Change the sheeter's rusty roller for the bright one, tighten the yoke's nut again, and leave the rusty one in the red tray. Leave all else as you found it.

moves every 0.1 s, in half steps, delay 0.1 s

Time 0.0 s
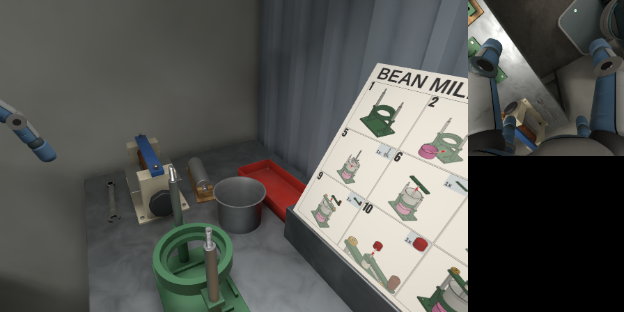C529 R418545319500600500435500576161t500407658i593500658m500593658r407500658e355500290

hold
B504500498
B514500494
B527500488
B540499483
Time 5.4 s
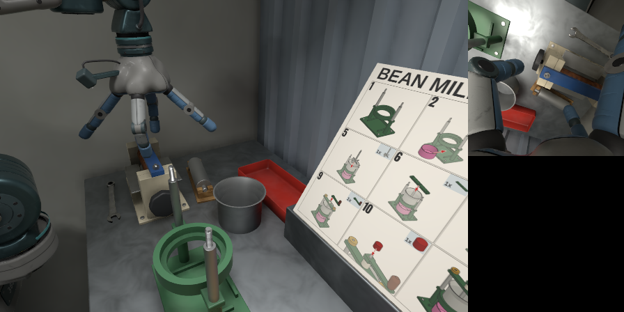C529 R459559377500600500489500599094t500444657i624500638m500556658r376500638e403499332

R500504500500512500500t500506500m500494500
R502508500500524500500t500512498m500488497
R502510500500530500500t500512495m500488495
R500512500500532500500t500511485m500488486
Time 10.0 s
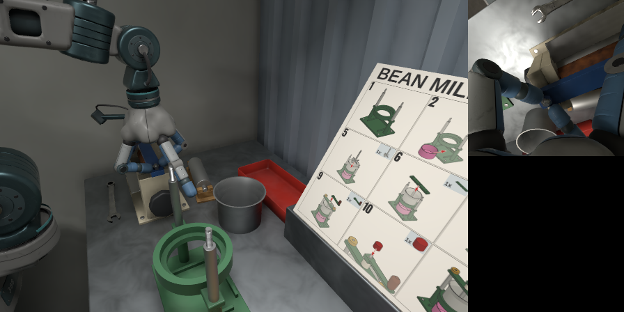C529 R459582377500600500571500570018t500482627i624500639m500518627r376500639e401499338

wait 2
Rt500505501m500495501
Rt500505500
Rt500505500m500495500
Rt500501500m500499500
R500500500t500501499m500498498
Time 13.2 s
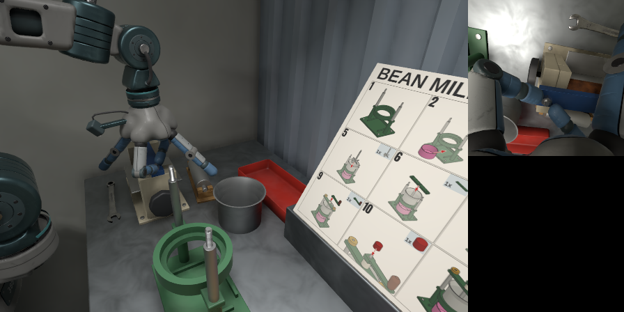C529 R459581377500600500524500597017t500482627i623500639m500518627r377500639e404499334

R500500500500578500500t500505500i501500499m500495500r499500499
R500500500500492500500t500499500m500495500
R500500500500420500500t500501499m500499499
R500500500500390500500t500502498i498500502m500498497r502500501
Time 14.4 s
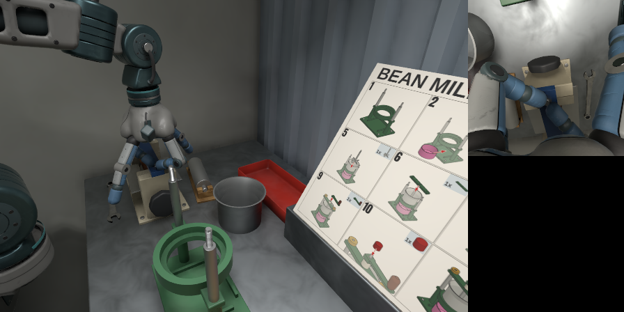C529 R459581377500600500408500539007t500488626i613500646m500513626r387500647e408499329

R500502498500422500500t500498500i504500498m500502500r496500497
R500502498500506500500t500496500m500504500
R500502498502580498500t500496500
R500502500502610498500
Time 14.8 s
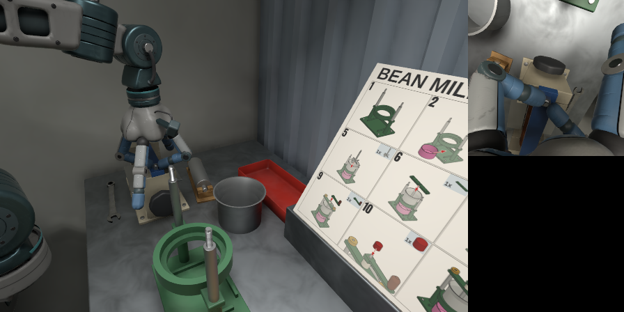C529 R459581377500600500401500513012t500485626i617500644m500515626r383500644e410499328

R500500500500616500500i503500498r498500499
R502500502500614502500t500499501i504500496m500501501r496500497
R502500502500614500500t500499501i505500496r495500496
R500500500500614500500i504500496m500501501r496500496
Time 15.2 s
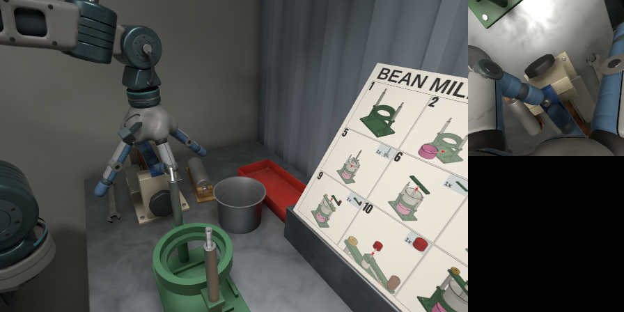C529 R459581377500600500444500583016t500483626i620500642m500517627r380500642e407499330

R498500500500612500500i503500497r497500497
R500500500500612500500
R500500500500614500500t500505500i502500498m500495500
R500500500500614500500r499500499
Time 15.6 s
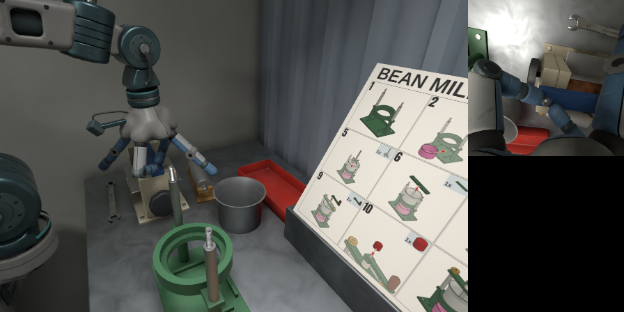C529 R459581377500600500524500597017t500482627i623500639m500518627r377500639e404499333

R500500500500578500500i501500499m500495500
R500500500500492500500t500500501m500499500
R500500500500418502500t500501499i499500501m500498498r501500500
R502500500500388502500t500502497i496500504m500496495r504500503
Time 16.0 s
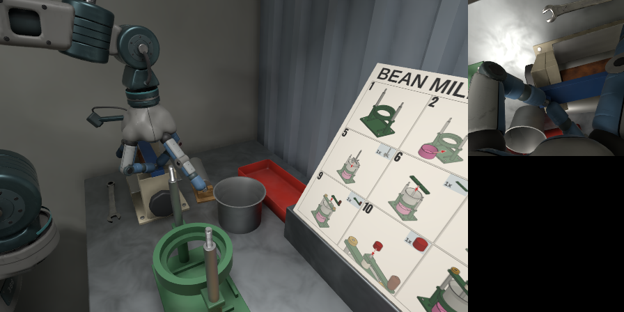C529 R459581377500600500549500587009t500486628i624500638m500514628r376500638e402499336

R500500500500386500500t500504496i493500506m500494494r507500506
R500500500500386500500t500503498i493500506m500496497r507500505
R500500498500386500500t500501500i493500505m500499500r507500505
R500502498500388500500i495500504r507500505
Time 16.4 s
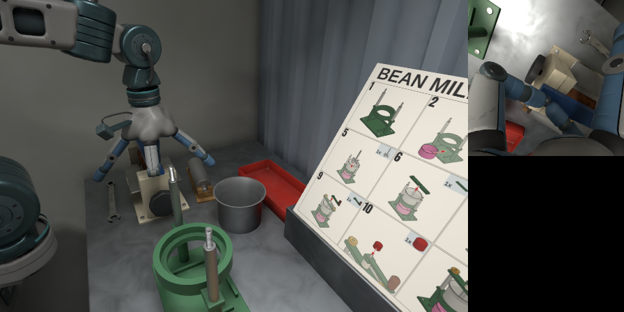C529 R459581377500600500467500594006t500487626i618500644m500513626r383500644e406499332

R500502498500388500500i496500503r504500503
R500502498500388500500i496500503
R500502498500386500500i499500501
R500502498500386500500i501500499m500499500r499500499
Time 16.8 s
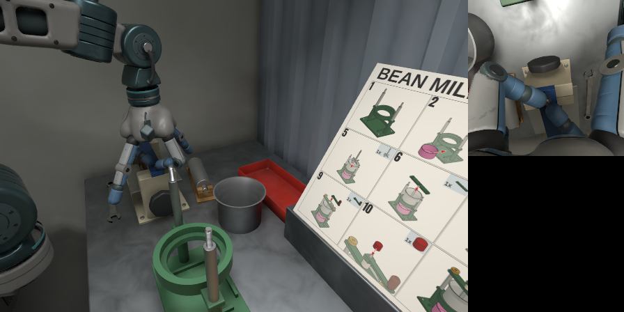C529 R459581377500600500408500539007t500487626i612500648m500513626r388500647e409499329

R500502498500404500500t500498500i502500498m500502500
R500502498502448500500t500496500m500504500
hold
R502502500500500500500
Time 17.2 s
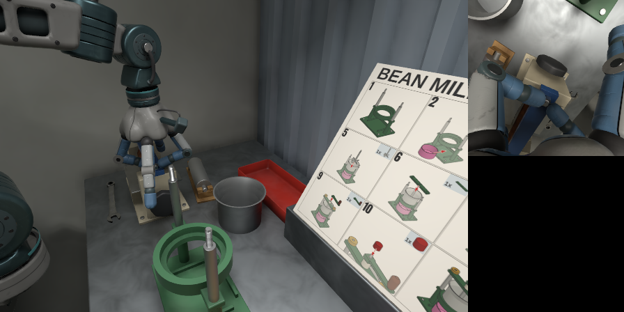C529 R459581377500600500401500485012t500485626i614500646m500515626r387500646e410499326

Rt500499501i504500498r496500497
Rt500499501i507500495m500501501r494500496
R500500500500504500500t500499501m500501501r492500495
R500500500500538500500r495500497
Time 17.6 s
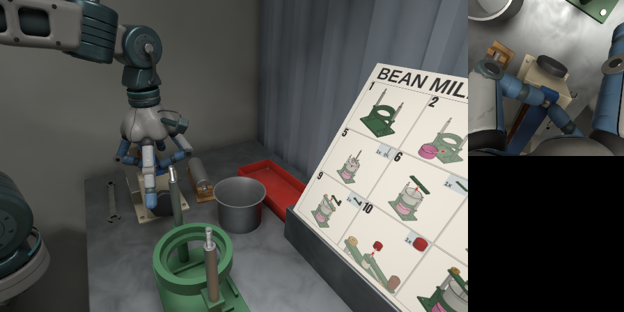C529 R459581377500600500401500486015t500483626i619500643m500517626r383500644e411499327

R498500500500580500500t500499501i503500497m500501501r496500497
R498500500500606500500i503500497r497500497
R500500500500614500500
R500500500500614500500i502500498
